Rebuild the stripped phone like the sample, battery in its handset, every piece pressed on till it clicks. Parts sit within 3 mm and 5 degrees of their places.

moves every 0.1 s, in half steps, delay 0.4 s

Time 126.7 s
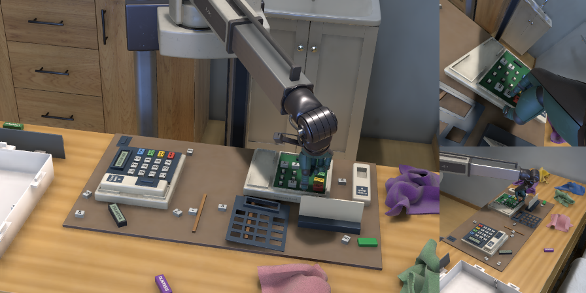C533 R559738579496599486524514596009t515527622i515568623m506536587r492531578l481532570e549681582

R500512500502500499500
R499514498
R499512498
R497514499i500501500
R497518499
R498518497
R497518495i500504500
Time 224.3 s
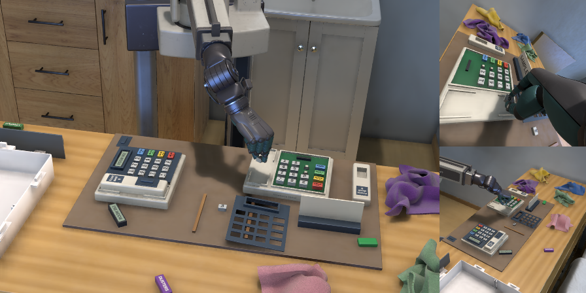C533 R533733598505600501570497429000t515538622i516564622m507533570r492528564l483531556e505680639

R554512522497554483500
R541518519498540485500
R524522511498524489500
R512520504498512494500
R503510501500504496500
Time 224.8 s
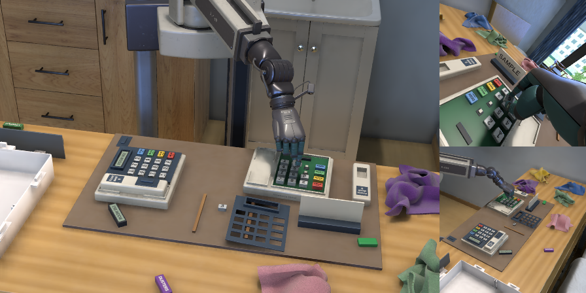C533 R556734598513599492509491401000t515538622i516564622m507533570r492528564l483531556e532683651

hold
hold
hold
hold
hold
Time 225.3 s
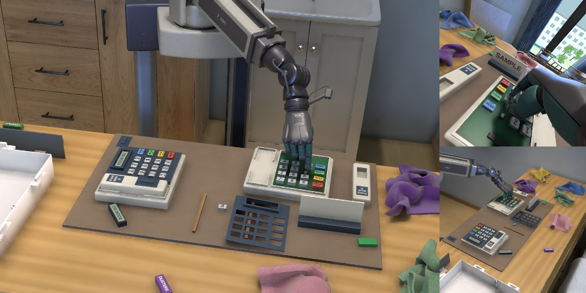C533 R563739601519597487487489401000t515538622i516564622m507533570r492528564l483531556e540687656

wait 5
R494500499500502500500
R490502499500504500500
R487504499500504500500
R489506498500504500500
R494506499
R497506499500502500500
R499508498
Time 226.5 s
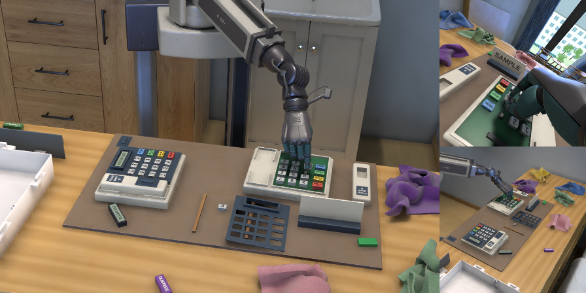C533 R562739601519597487486489402000t515538622i516564622m507533570r492528564l483531556e540687656

R498510497
R499510498
R497508499
R499506498
R498506497
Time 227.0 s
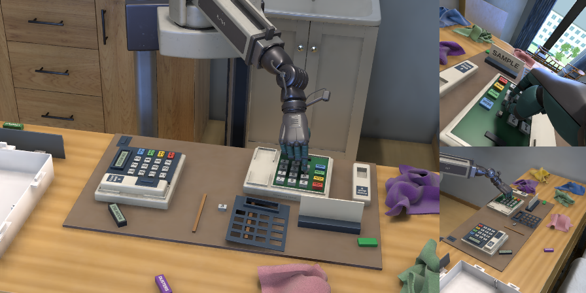C533 R561740601519597486484489402000t515538622i516564622m507533570r492528564l483531556e539689656

R499500498
hold
hold
R498500497
hold
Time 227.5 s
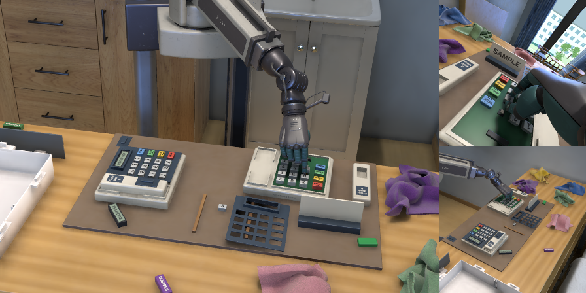C533 R561742601519597486484489402000t516538622i516563622m507533570r492528564l483531556e539690656

Rt502514495i501491498
hold
R498498497
R498496497
R498496497500502500500
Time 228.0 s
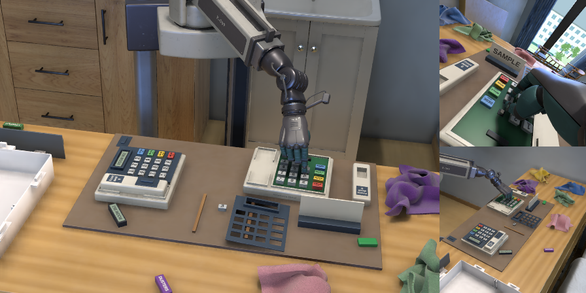C533 R561742601519597486484489402000t515537622i516563622m507533570r492528564l483531556e539690656

R499498498501504502500
R499500498503504501500
R499504498
R499506498
hold
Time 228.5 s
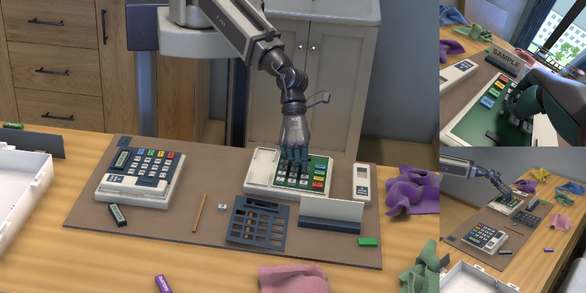C533 R561741601519597486483489402000t516538622i516564622m507533570r492528564l483531556e540690656

R499500498
hold
hold
hold
hold
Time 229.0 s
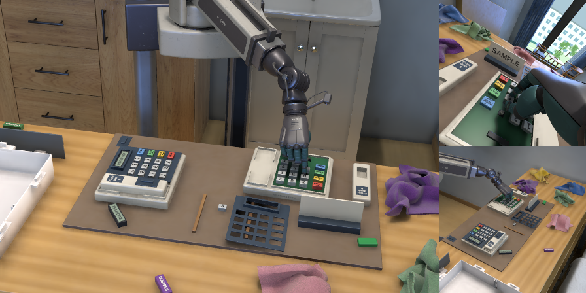C533 R561742601518597487482490402000t516538622i516564622m507533570r492528564l483531556e540690656

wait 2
R497500499
R497498499
R499496498498500501500
R500498500
R498502501498498501500
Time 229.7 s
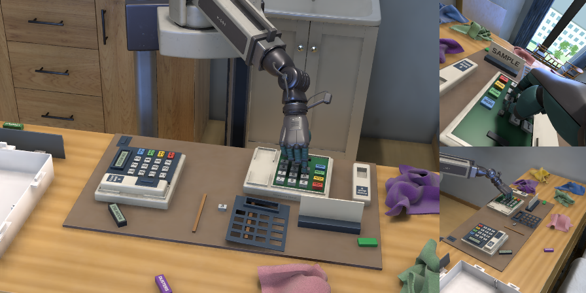C533 R561742601518597487482490402000t516538622i516564622m507533570r492528564l483531556e540690656

R497504499
R499504498
R499504498
R499506498
hold
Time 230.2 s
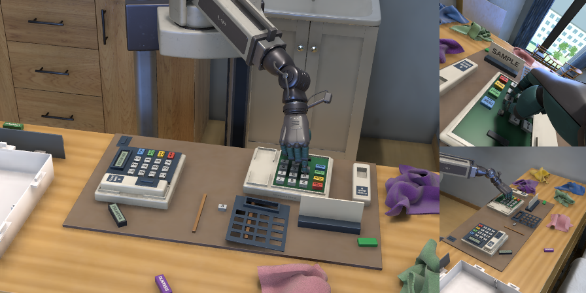C533 R561742602517597486482489402000t516538622i516564622m507533570r492528564l483531556e541690657

hold
R496502498t500513495
hold
hold
Rt501511496i501492499
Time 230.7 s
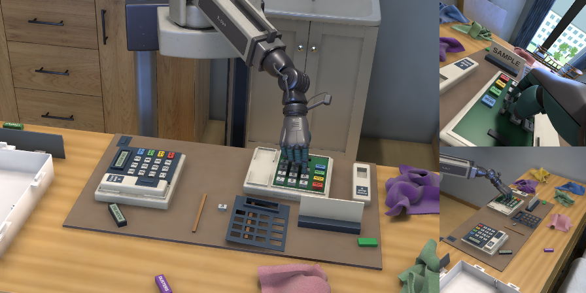C533 R561743602517597485483488402000t516538622i516564622m507533570r492528564l483531556e541691657

Rt500504499i500497500r500500499
Rt500499500i500501500r500500501l500500501
R499500498r499500500l499500500
Rt500499500i500501500r500500499l500500499
Ri500501500r500500499l501500500
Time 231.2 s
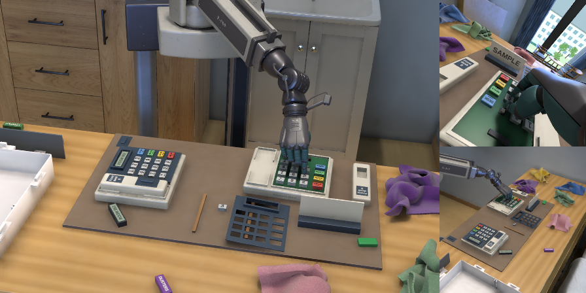C533 R561743602517597485483489402000t515538622i516564622m507533570r492528564l483531556e540691657

Rt500498499i499503500l501500500
Rt500492499i499507500m500500503r500500503l500500502
Rt500491499i499508500m500501510l500500508
Rt500493500i499508501m500501507r499502508l500499508
Rt499490501i499511501m499502510r499501506l500500506
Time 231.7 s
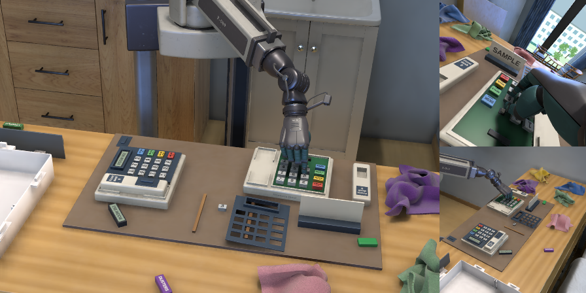C533 R561743602517597485482489402000t515536623i516565623m507533570r492528564l483531556e541691657

R498498497t499489502i499512501m499502507l500500506
R498494497503500501500t499487502i499513500m500502507r500501503
R499482498509500504500t499487502i499514500m500501503r500501503l500500504
R500470500518500510500t499493502i499505500m500501503r500502504l500502505
R503476505527500516500t500506500i500491500m500501501r500501502l500502503
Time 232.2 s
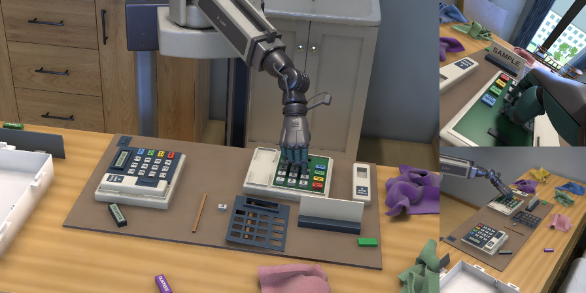C533 R561743602517597486482489402003t516533620i515567623m507534579r492529572l482530563e541691657

R506490510532500517500t501514498i501482499m500499497r500500498l501501499
R505500511530500514500t500503500i500498500m500500501r500500501l500501501
R504502510521500510500t500499500i500501500
R500502504510500505500
Rt500498500
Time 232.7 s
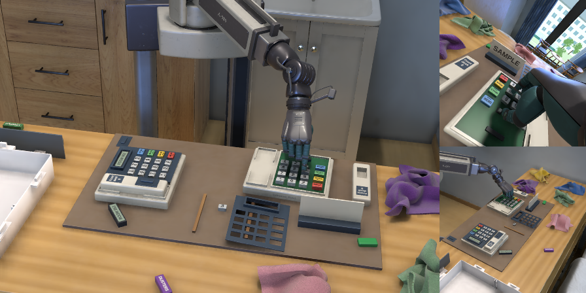C533 R561738603511599498483500402016t515523622i515574623m506536586r492531577l482532570e544684652

hold
hold
hold
R505502497
R510506494
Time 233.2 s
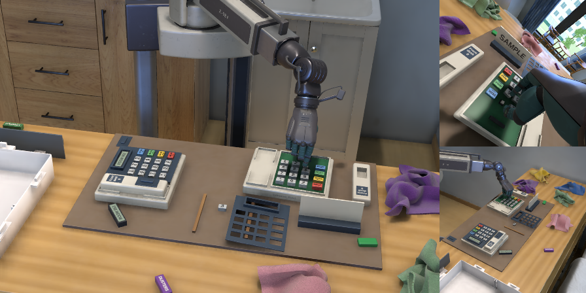C533 R562738606503599514482514403010t515527622i515568623m506536587r492531578l482532570e548681647

R508510495
R502510496
hold
hold
R498502501
R498502501503500501500
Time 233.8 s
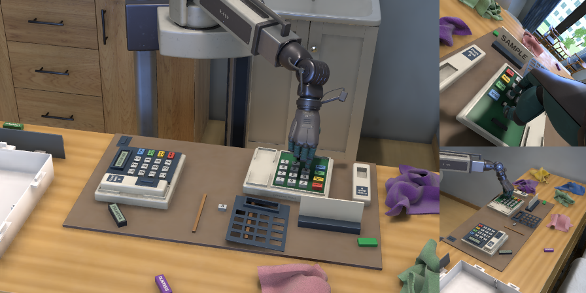C533 R564739605503599514482514403010t515527622i515568623m506536587r492531578l482532570e550682646

hold
R497502499
R497498499
R497494499i500499500
R492490498
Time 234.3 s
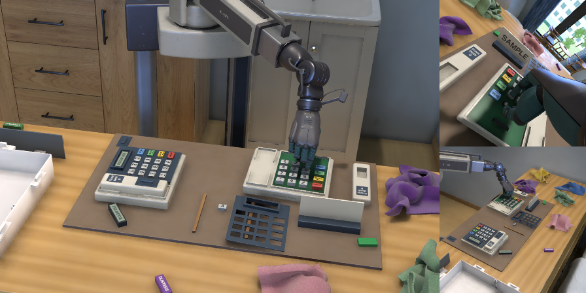C533 R564740605502599514482514403010t515527622i515569623m506536587r492531578l482532570e550682647

R485492498
R487496499
hold
hold
hold
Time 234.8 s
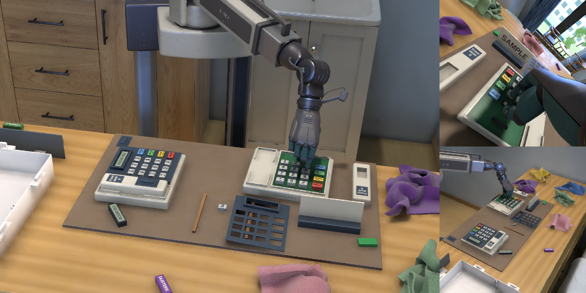C533 R563738605502599514482515403010t515527622i515568623m506536587r492531578l482532570e549680647

hold
R499504498
R499510498497500499500
R499514498
R497514499
R497512499
R499516498i500501500
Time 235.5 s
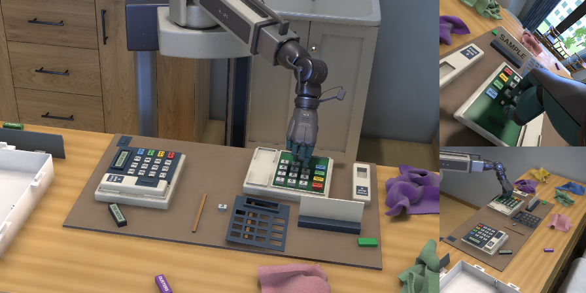C533 R562739605502599514482514403010t515527622i515568623m506536587r492531578l482532570e549681647

R499518498
Ri500502500
hold
hold
R498504501i500504500
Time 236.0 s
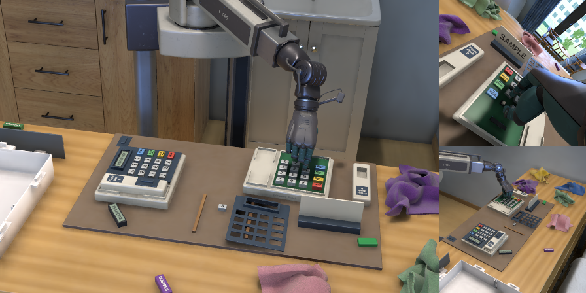C533 R562740605502599512482512402009t515527622i515567623m506536587r492531578l482532570e549683647

R498494501
R498482501
R495472496t500501500i500503501
R479472482500498500500t501506499i501497500m500500498r500500498l501500499
R459474462498498501500t500499500i500501500m500501500r500500499l500500501
R435480442496498500500t500499500i500499500
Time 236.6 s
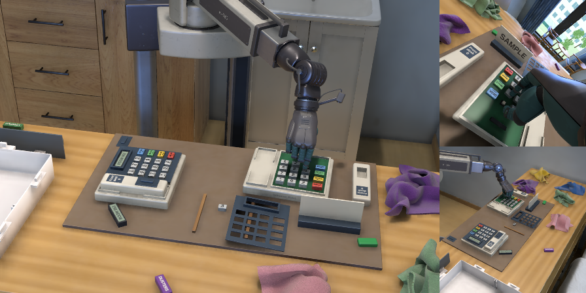C533 R562740605502599512482513402010t515527622i515569622m506536587r492531578l482532570e549682647

R415488429494498502500t500496501i499500500m500500501l500500501
R400494424494498502500
R394498425491498501500
R390500430491498501500
R388502436492498503500
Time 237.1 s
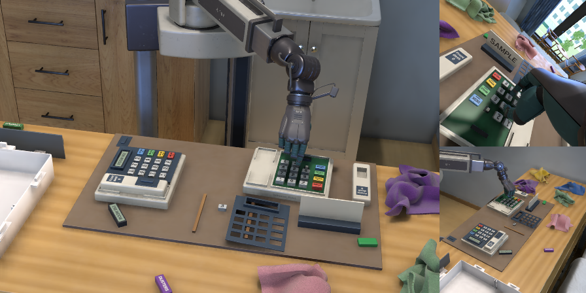C533 R554733598502599511483511402010t515528621i516570623m506537587r492531578l482532570e542677642

R391508444492498503500
R394514451491498501500
R410522462492498503500
R431526473494498502500
R459528483
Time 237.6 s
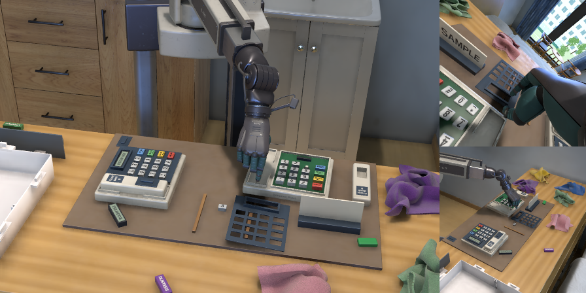C533 R526732579501600505486505401011t515526622i515569623m506536587r492531578l482532571e520678628

R480528491
R492518495
R497506499
hold
hold
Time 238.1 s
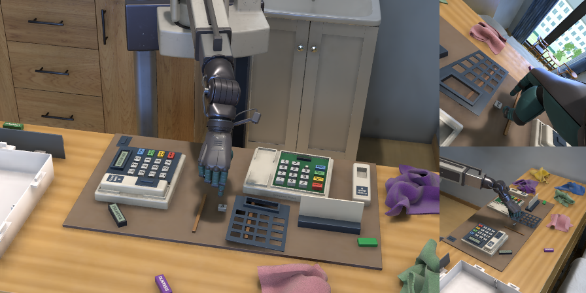C533 R505739570501600500487500401011t515526622i515569623m506536587r492531578l482532571e502685622

hold
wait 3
R504512500500502500500
R511524498
R512532500
R507534500
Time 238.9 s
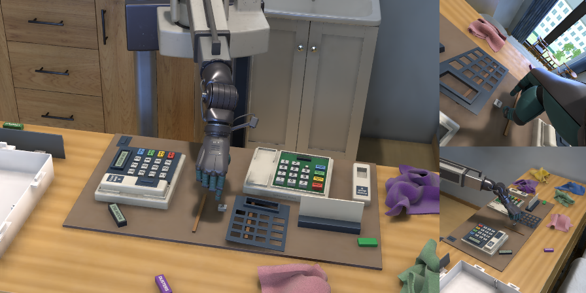C533 R505740570500600500487500401011t515526622i515569623m506536587r492531578l482532571e502685622

R504532500
R502526499t500503500
R499518498t500506500i501496500
R499510498
R499506498t499505500i500496500
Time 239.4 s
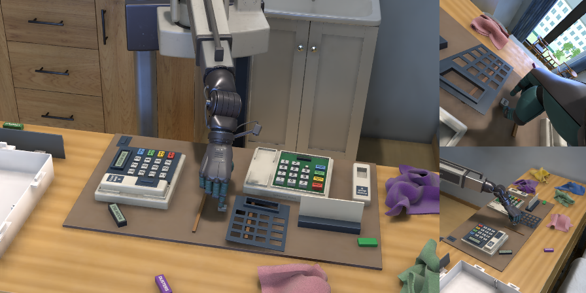C533 R507746570500600500486500401011t515526622i515569623m506536587r492531578l482532571e504690622

Rt500505500i500496500
Rt500505500i500495499
Ri501495499
Rt500501499i500499500
Rt501506497i501495499m500499498r500500498l501500499
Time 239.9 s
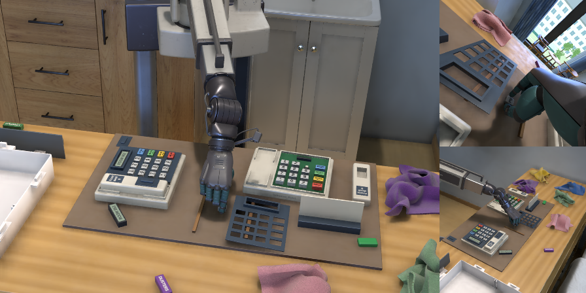C533 R507751570500600500486500401004t515532622i516565623m506536587r492531578l482532571e504694622

Rt501511496i501490498m500498496r500499496l502499496
Rt501512495i502488497m500498496
Rt501511496m500498496r500499496l502499496
Rt501511496i502487497m500498496r500499496l502499496
R500496500m500498496r500499496l501499496
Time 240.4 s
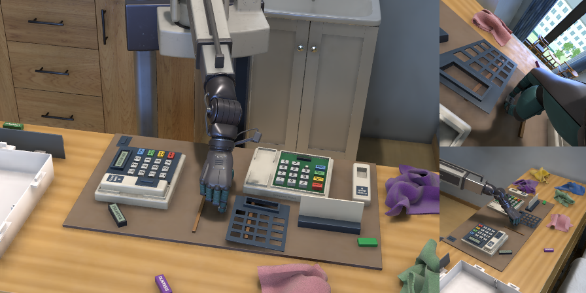C533 R507751570500600500486500401000t515534622i516563622m506536587r492531578l482532570e504694622

R500482500m500499496r500499496l501499496
R506464501i501489497m500499496r500499496l501500496
R524446508m500499496r500499496
R550436516498502501500t502513496m500499496r500499496l500500498
R579444528497504502500m500499496r500499496l500500498
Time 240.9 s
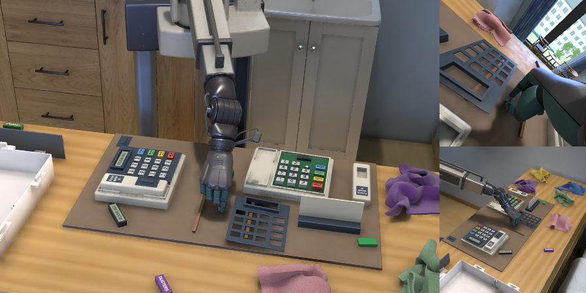C533 R507751570500600500486500401000t515535622i516561622m506533580r492530572l483530563e504694622

R602460542496504500500
R609476552496504500500m500500497r499500497l500501499
R608488559496504500500
R606496566496502500500
R603502572494502499500m500501498r500501498
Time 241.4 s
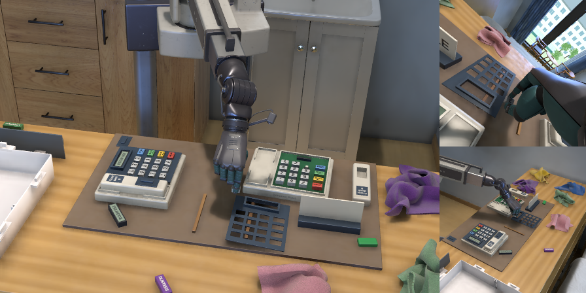C533 R518737574499600498485498401000t515534622i516560622m507531574r492528567l483530559e513683627

R590506575496504500500
R580508575497504499500
R565510565497502499500
R549514554
R530518536500500500500
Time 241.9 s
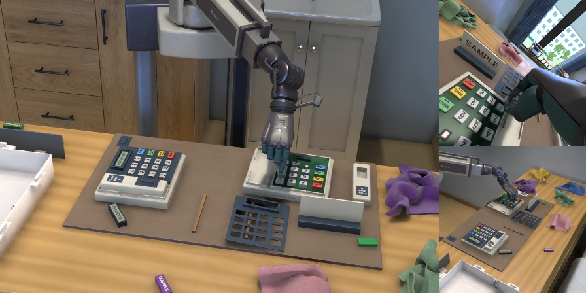C533 R549734593498600492481492402000t515534622i516560622m507532571r492529565l483531557e542682648

R516520518
R506514506
hold
hold
hold
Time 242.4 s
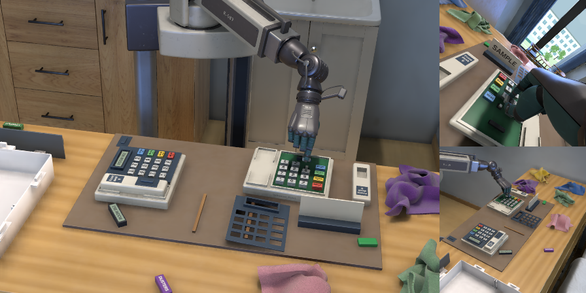C533 R563737607497599490480489403000t515534622i516560622m507532570r492529564l483531557e551685659

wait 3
R498502497499502498500
R496504493501506497500
R495508492502506496500
R497510495
R499510498
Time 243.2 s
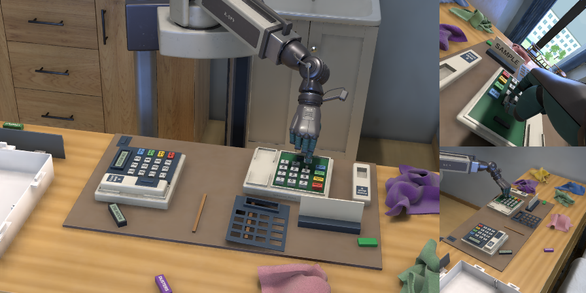C533 R564739608497599490480490403000t515534622i516560622m507532570r492529564l483531557e552686659

R499508498
R499506498
R499506498
R499506498
hold
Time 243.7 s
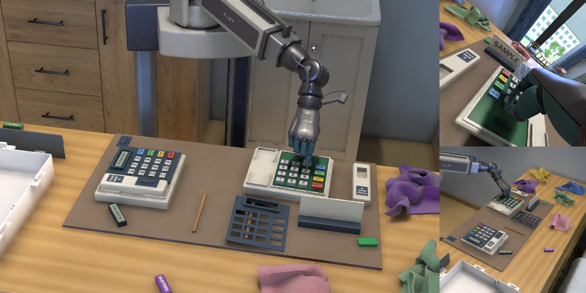C533 R563741607499600491476491403000t515534622i516560622m507532570r492529564l483531557e552687658

R499502498
hold
hold
hold
Rt501507498i501495499r500500499
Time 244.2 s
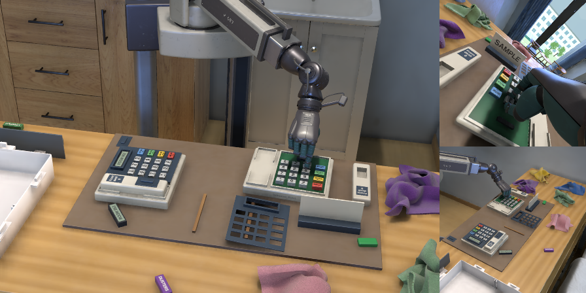C533 R564742607499600491476491403000t515534622i516560622m507532570r492529564l483531557e552689658

Rt500499500i500499500r501500500l501500500
Ri500501500r499500500l500500499
Rr499500500l499500500
Rt500500499i500501500l500500501
Rt500499499i500501500l500500501
Rt500495500i499505501m500500501
Rt500494500i499506501m500500503r500501506l500500506
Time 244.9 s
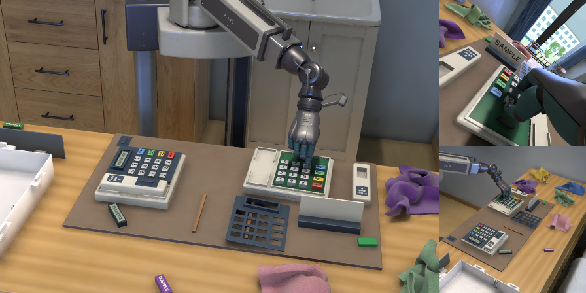C533 R564742607499600491476491403000t515532623i516561622m507532570r492529565l483531556e552689658

Rt500496500i499506501m500502511r500501507l501499507
Ri499507501m500501507r500501505l500501506
Ri499507501m500500507r500501503l501500505
Ri499508501m500503508r500501503l501500505
R497498495t500498500i499511500r500501503l501500505
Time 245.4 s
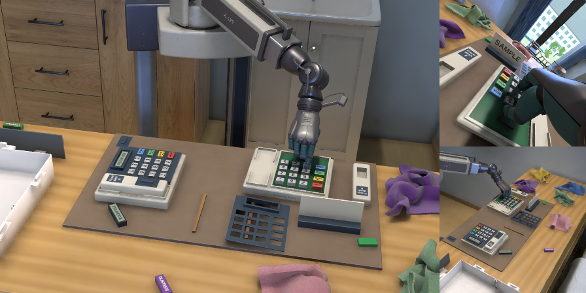C533 R564742607499600491476491403005t515528622i516563622m507532572r492529568l482531560e552689658

R497496495i498513500r500501503l500501503
R496486498504500500500i498514500r500501503l500501502
R497472499511500498500i498514500m500500501l500501502
R499472506519500497500t500502500i499506500l500501502
R500486514526500496500i501494500
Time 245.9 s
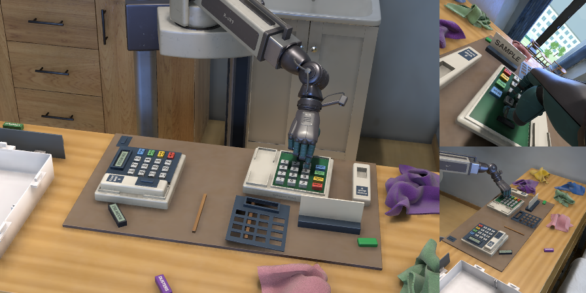C533 R564742607499600491476491403008t515526622i516564622m507536585r492531575l483530567e552689658

R499498517526500496500i501492500
R500502514520500494500i501494500l500501501
R501502509512500497500
hold
hold
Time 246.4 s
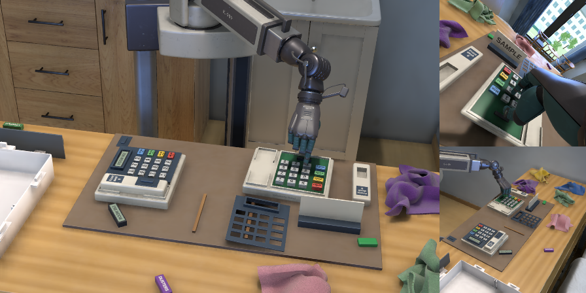C533 R564738611502600508476508403011t515527622i515571623m507536587r492532578l482532570e551681654

hold
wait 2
R496508498502500499500
R498514497
R498514497
R498512497
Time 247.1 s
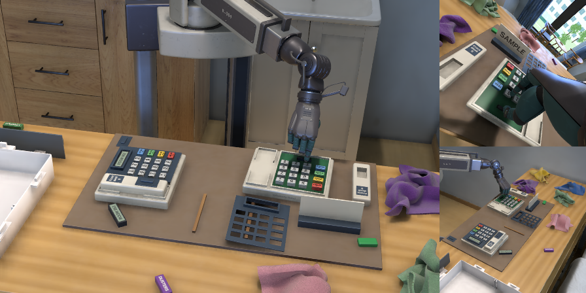C533 R564738612503599513476513404010t515527622i515568623m507536587r492532578l482532570e551680653

R497514499
R499518498
hold
R498518501
hold
